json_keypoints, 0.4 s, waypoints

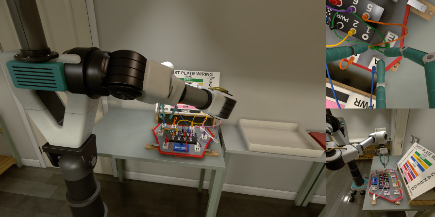R 512 -249 1010, 7 -1 -100, 8 100 -1, 25, tips 0 -31 199, 11 7 200, -11 7 199. Base. Camera -415 -365 1549, 88 12 -46, 14 -99 2
{"arm": {"points": [504.0, -247.6, 1129.3, 510.3, -271.7, 1009.7, 513.8, -226.4, 1009.4], "thumb": [0.0, -31.1, 199.5], "index": [11.4, 6.8, 199.7], "middle": [-11.1, 6.7, 199.5]}, "base": [0.0, 0.0, 0.000]}

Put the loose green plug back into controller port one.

{"arm": {"points": [531.2, -241.9, 1107.9, 540.7, -260.3, 987.5, 511.8, -226.0, 988.4], "thumb": [0.0, -30.7, 199.5], "index": [11.3, 6.7, 199.7], "middle": [-11.8, 6.1, 199.3]}, "base": [0.0, 0.1, 0.000]}
